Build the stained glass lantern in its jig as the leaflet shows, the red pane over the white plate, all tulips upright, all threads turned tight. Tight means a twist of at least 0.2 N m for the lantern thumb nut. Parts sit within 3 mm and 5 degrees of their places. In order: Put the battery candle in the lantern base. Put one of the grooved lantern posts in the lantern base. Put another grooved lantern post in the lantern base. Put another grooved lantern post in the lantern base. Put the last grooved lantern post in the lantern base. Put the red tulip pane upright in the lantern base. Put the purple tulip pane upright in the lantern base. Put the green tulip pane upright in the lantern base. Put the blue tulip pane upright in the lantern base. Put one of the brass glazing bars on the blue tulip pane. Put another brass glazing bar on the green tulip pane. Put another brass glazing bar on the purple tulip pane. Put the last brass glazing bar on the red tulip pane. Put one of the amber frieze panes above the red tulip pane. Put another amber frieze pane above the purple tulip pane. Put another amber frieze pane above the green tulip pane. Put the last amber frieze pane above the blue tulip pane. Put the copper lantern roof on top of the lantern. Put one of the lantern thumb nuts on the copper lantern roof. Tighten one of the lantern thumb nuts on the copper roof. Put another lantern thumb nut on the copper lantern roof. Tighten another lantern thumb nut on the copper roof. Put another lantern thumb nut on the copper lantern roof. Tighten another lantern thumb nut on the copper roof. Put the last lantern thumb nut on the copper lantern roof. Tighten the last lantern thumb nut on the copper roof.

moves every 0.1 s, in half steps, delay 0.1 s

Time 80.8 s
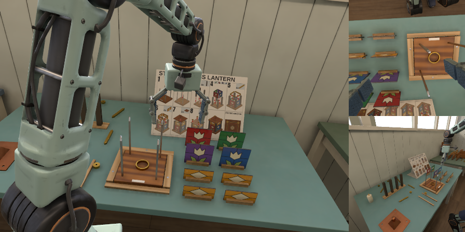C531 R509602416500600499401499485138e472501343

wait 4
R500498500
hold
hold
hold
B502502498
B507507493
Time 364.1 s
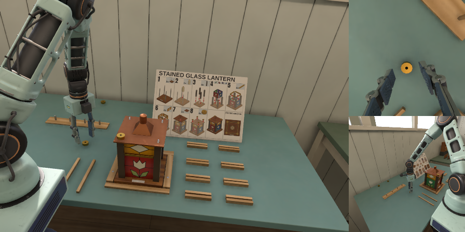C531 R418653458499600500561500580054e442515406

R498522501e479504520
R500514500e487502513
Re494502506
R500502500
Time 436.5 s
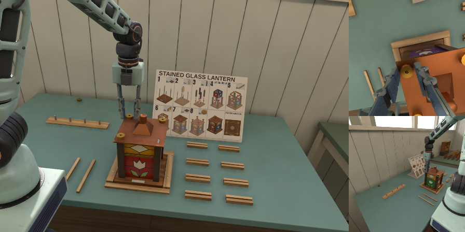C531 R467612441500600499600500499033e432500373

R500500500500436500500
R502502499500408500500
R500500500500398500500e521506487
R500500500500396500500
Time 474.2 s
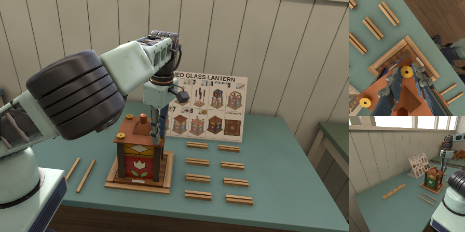C531 R495611410500600500444500417023e472537325

R500502500500608500500
R500502500500608500500e464452523
R500502500498608501500
R500502500500610500500e462452530
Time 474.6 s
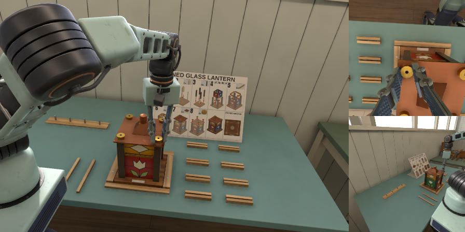C531 R495611410500600500401500485023e464525329

R500502500500610500500
R500502500500608500500
R500502500498610501500e457456542
R500502500498610501500
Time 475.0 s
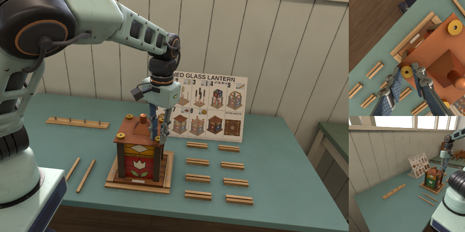C531 R495611410500600501422499562023e455514336

R500502500500610500500e459464546
R500502500499608498500
R500502500499608498500e464474544
R500502500500606500500
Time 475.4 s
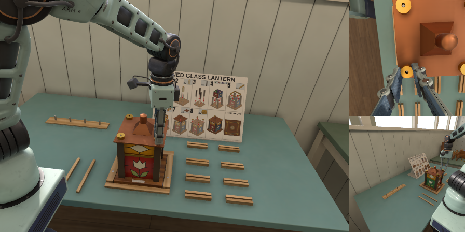C531 R495611410500600500495500600023e445506346

R500502500500606500500
R500502500498608501500e474486536
R500502500498608501500
R500502500500610500500e482490527
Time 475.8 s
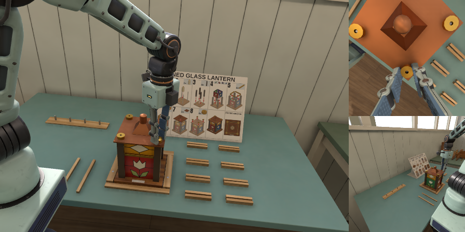C531 R495611410499600500570500572023e439502354

R500502500499608498500
R500502500500608500500e488494519
R500502500500584500500
R500502500500540500500
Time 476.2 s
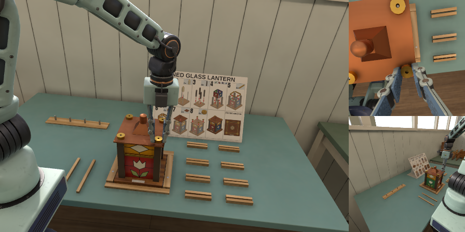C531 R495611410500600500600500499023e435501360

hold
hold
R500502500500500500510
hold
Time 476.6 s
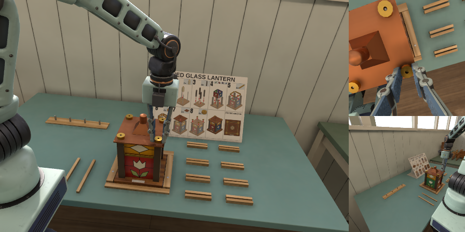C531 R495612410500600500599500489023e435500361

R500502500500498500500
hold
R500500500500492500500
R500500500500456500500
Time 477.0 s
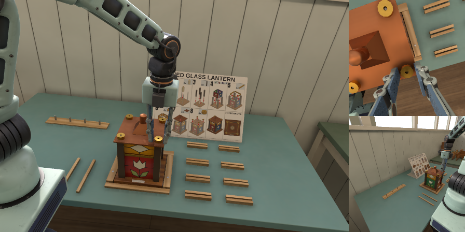C531 R495612410500600500600500490033e435500361

R500500500500418500500e511504483
R500500500500402500500
R502500499500396500500e517508475
R500500500500394500500
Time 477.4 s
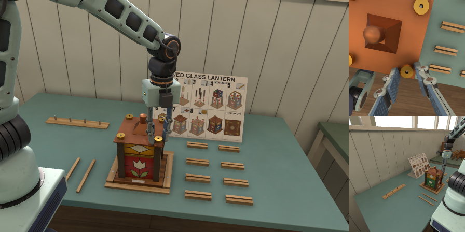C531 R495612410500600500587500549033e436501358

R500500500499396498500e520512472
R500500500499400498500
R500500500498398501500e530516464
R500500500498396501500
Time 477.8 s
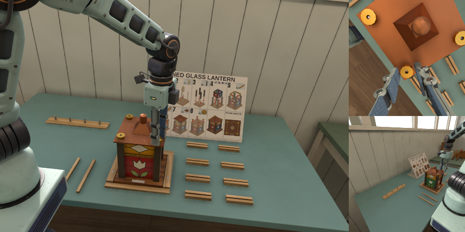C531 R495612410500600500526500596033e440503352

R502500499500398500500e534524459
R498500501501398502500
R500500500500398500500e540534457
R500502500498398501500
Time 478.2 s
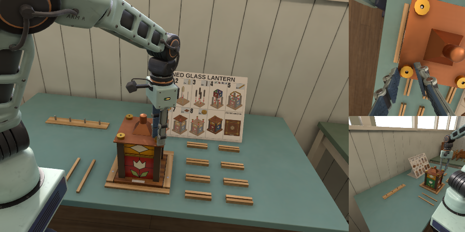C531 R495611410500600500451500587033e448508343

R499502498498398501500
R500500500500396500500e542544462
R500500500500396500500
R500500500500398500500e544550468
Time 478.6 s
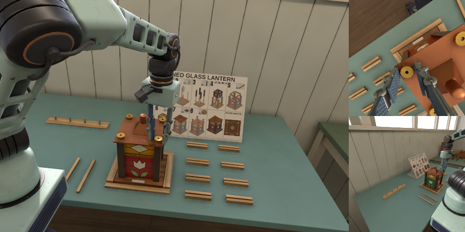C531 R495611410500600500403500526033e457517334

R501500502500398500500
R500502500500396500500
R500502500500396500500e538550481
R498500501498396501500
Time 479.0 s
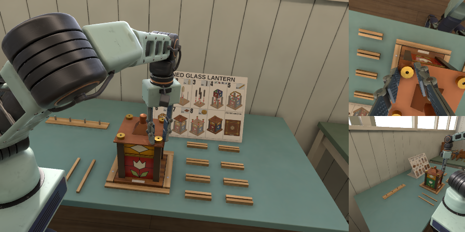C531 R495611410500600501413500450033e465527328

R500500500498400501500e534550488
R500500500500398500500
R500500500500396500500
R500500500500398500500e528548497
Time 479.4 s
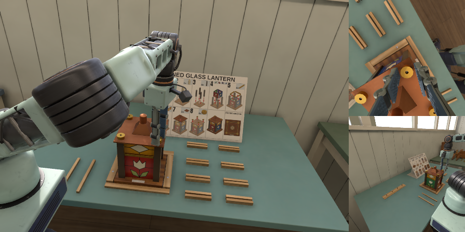C531 R495611410500600501474500403033e473539324

R501500502500398500500
R500500500500400500500
R498500501500406500500e523542500
R500502500500442500500
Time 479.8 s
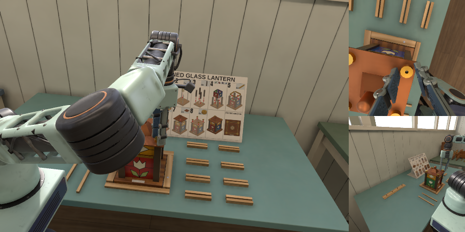C531 R495611410500600500548500413033e478549324

hold
hold
hold
R500500500500500500500
hold
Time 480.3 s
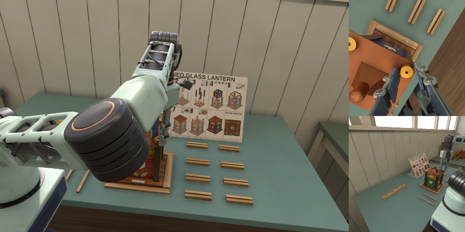C531 R495611410500600500563501422033e481552324

R500500500500500500467
hold
hold
hold
hold
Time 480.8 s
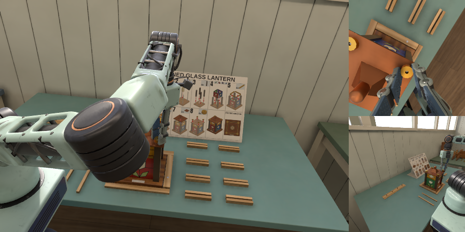C531 R495611410500600500563501422023e481552324

hold
R500500500500524500500
R500500500500568500500
R500500500500598500500e477458501
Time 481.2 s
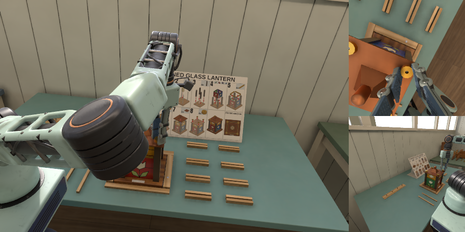C531 R495611410500600501551501414023e480551324

R500500500500606500500
R500500500500610500500e472450505
R500500500500608500500
R500500500500610500500e470450512
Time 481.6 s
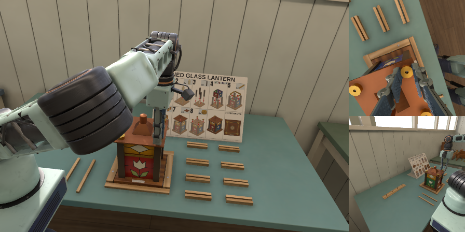C531 R495611410500600501472501404023e474541324

R500500500500610500500
R500500500500610500500
R500500500498606501500e465450522
R500500500498608501500
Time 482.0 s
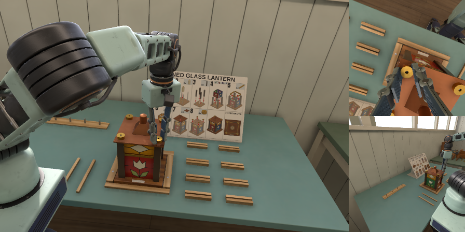C531 R495611410500600501410500456023e467529327

R500500500500608500500
R500500500500610500500e460452531
R500500500500610500500
R500500500500606500500e459456540
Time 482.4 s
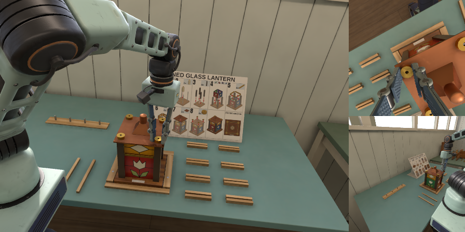C531 R495611410500600501407500536023e458519333

R500500500500610500500
R500500500500608500500e460462543
R500500500498610501500
R500500500498608501500e463470547
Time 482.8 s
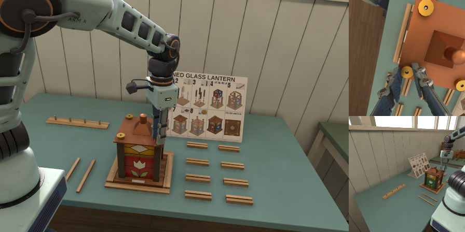C531 R495612410500600501464499593023e449509342

R500500500500610500500
R500500500499610498500e466480541
R500500500499608498500
R500500500500610500500e476486534
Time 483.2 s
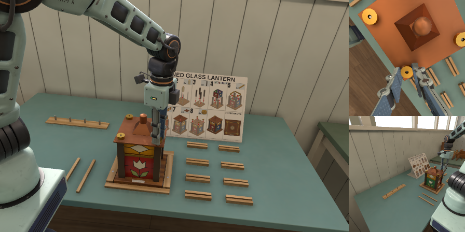C531 R495612410500600500545500589023e441504351

R500498500500608500500
R500498500500606500500
R500498500500606500500e486494520
R500498500500608500500
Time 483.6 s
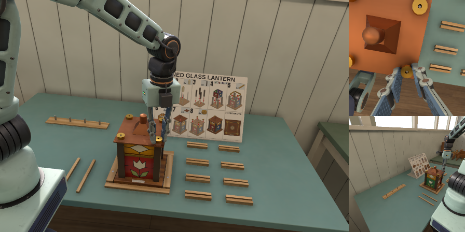C531 R495612410500600500596500528023e436501359

R500498500500612500500
R500498500500586500500
R500498500500538500500
hold
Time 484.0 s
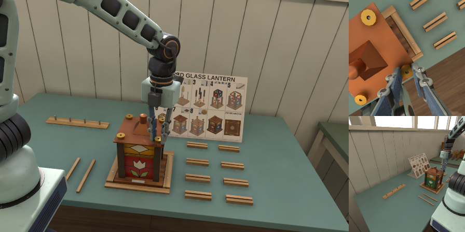C531 R495612410500600500592500461023e433500362

hold
R500498500500500500510
hold
hold
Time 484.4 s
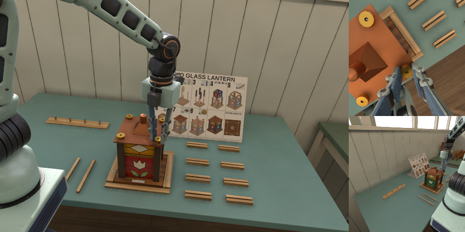C531 R495612410500600500591500459026e433500363

hold
R500502500500492500500
R499502498500456500500e509504489
R499500498498418501500
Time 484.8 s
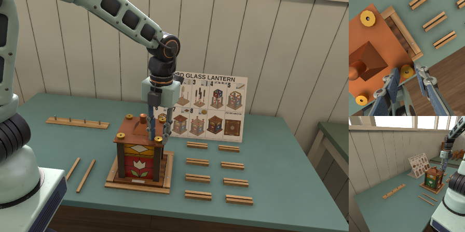C531 R495612410500600500594500466033e433500362

R500500500500400500500e513504483
R501500502500398500500
R500500500500400500500e516506478
R500500500500396500500
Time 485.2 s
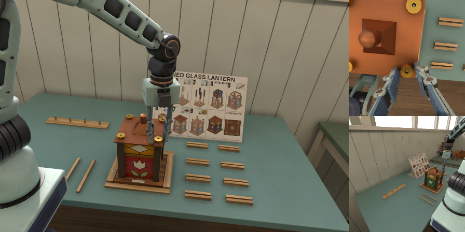C531 R495612410500600500592500539033e436501359

R499500498500396500500e518510473
R500500500498400501500
R500500500498400501500e527516467
R500502500500396500500
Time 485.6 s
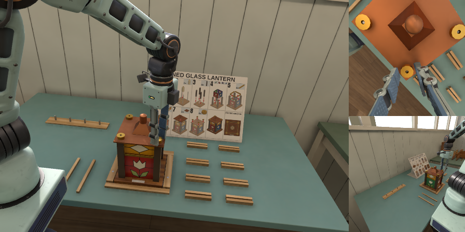C531 R495611410500600500538500592033e440503353

R499502498500398500500e532522459
R500500500500396500500
R502500499500398500500
R500500500500396500500e543536458
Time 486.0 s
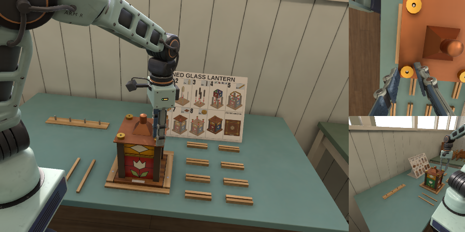C531 R495611410500600500461500592033e447507344

R498500501498398501500
R500502500498396501500
R500502500500396500500e545546463
R500500500500398500500
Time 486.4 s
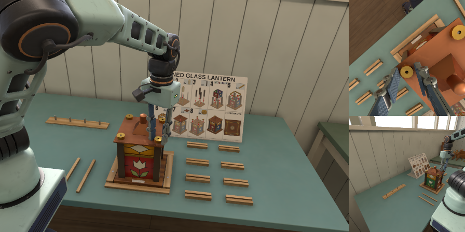C531 R495612410500600500407500537033e455515336

R500500500500400500500e541548471
R500500500498398501500
R500502500498396501500
R500502500500398500500e538552481
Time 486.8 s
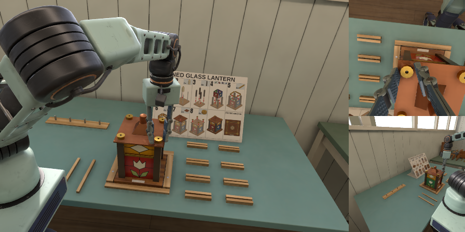C531 R495611410500600500408500461033e464526329

R500500500500398500500
R500500500500398500500
R501500502500396500500e533552491
R500502500500398500500
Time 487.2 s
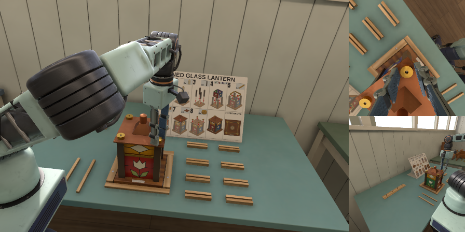C531 R495611410500600500462500407033e472537325

R500502500500396500500
R500500500500404500500e525544500
R500500500500442500500
hold
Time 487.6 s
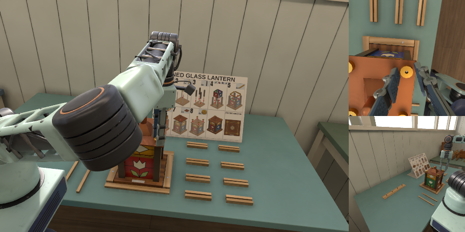C531 R495611410500600501533501405033e478547323

hold
hold
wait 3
R500502500
hold
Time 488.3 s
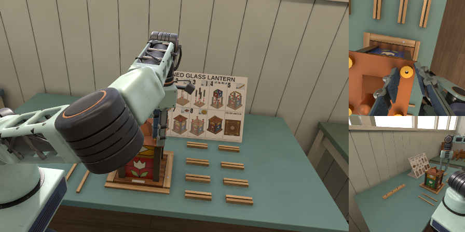C531 R495611410500600501536501407033e478548323

hold
hold
R500500500500500500467
hold
hold
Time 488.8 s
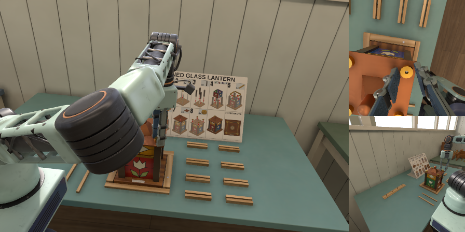C531 R495612410500600501536501407030e478549323

hold
hold
hold
R500500500500522500500
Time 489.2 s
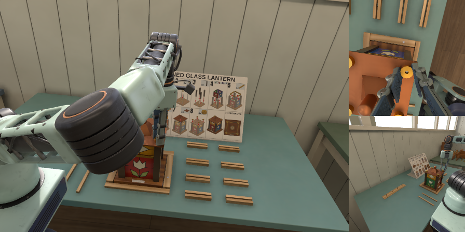C531 R495612410500600501536501407023e478549323

R500500500500566500500
R500500500500594500500e479458505
R500500500498602501500
R500500500498604501500e472452510
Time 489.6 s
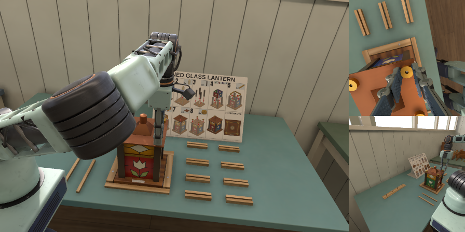C531 R495612410500600501485501401023e475543324

R500500500500606500500
R500500500500604500500e469450515
R500500500498604501500
R500500500498604501500e465450522
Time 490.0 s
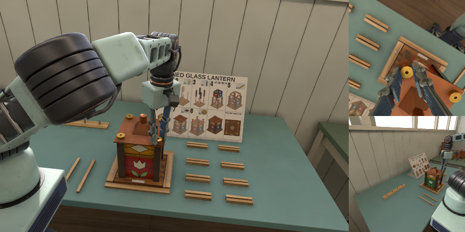C531 R495612410500600501419500442023e469532326

R500500500498604501500
R500500500500606500500e461452528
R500500500500604500500
R500500500500602500500e461456535
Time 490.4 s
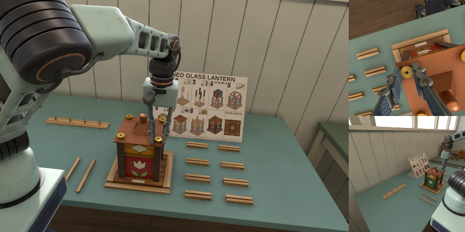C531 R495612410500600501402500518023e460521331

R500500500498604501500
R500500500498604501500e461460541
R500500500500606500500
R500500500499604498500e461466541
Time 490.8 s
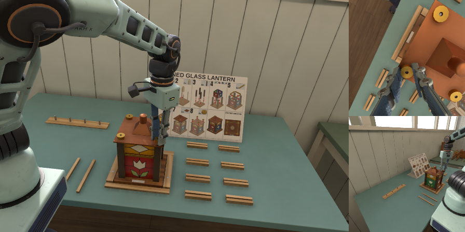C531 R495612410499600500443499582023e452512339

R500498500499604498500
R500498500500602500500
R500498500500602500500e469480540
R500498500500602500500
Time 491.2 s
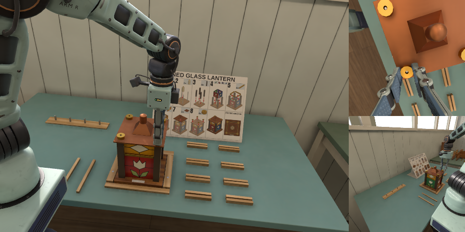C531 R495612410500600500520500598023e443505349

R500498500500604500500e476486534
R500498500500602500500
R500498500500602500500e481492525
R500498500500604500500
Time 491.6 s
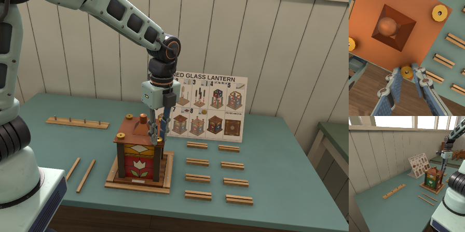C531 R495612410500600501583500555023e438502356

R500498500500604500500
R500498500500604500500e491496516
R498498501500604500500
R500498500500580500500
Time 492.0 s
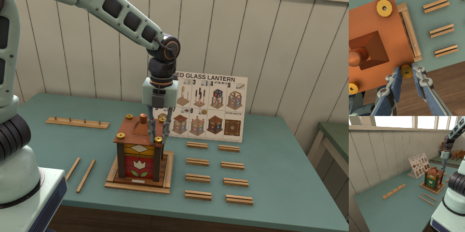C531 R495612410500600500598500479023e435501361

R500498500500538500500
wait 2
R500498500500500500500
hold
R500498500500500500510
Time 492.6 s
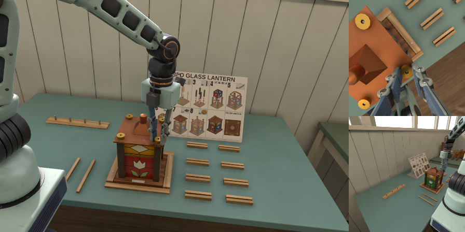C531 R495612410500600500589500454023e434500362

hold
hold
hold
R500500500500476500500
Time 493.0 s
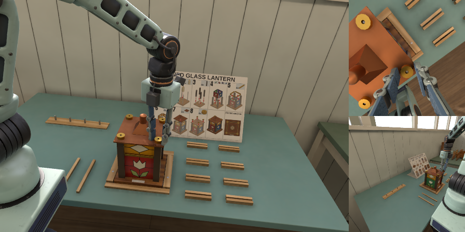C531 R495612410500600500589500454033e434500362

R500500500500434500500e509504489
R500500500498406501500
R500500500498398501500e515506482
R500500500500398500500
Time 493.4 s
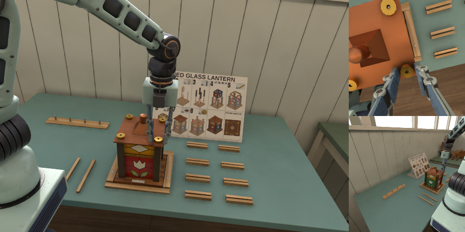C531 R495612410500600500600500504033e435501361

R499502498500398500500e516506478
R500502500500398500500
R500500500500396500500e522510473
R500500500498398501500
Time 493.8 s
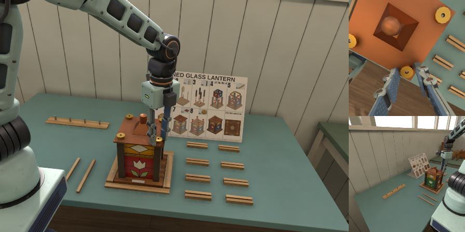C531 R495612410500600500567500574033e438502356

R500500500498398501500e527516467
R500500500500398500500
R501500497501398502500e532524459
R500500500501398502500
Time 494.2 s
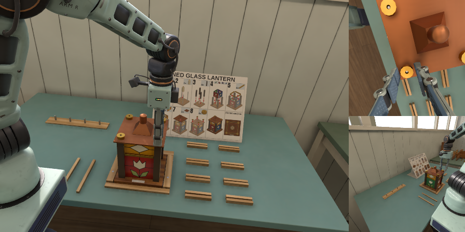C531 R495612410500600500495500600033e443505349

R501502502500400500500e541532458
R500502500500398500500
R500500500500396500500e543540458
R500500500500396500500
